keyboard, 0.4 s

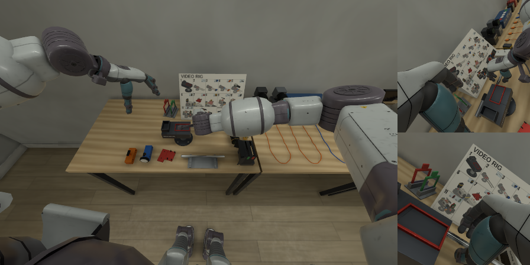R -4 619 502, 0 98 17, 1 -17 98, 31, tips 21 32 153, 34 84 155, 9 84 154. L -233 371 435, 1 100 2, -61 2 -79, 119, tips 21 14 152, 30 -130 154, 6 -130 154. Base. Head 8 54. Camera 718, 0 81 59, 100 0 0

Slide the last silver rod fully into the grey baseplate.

R> d1 r54 s6 z12 thumb 0 -2 0 index 0 2 0 middle 0 2 0
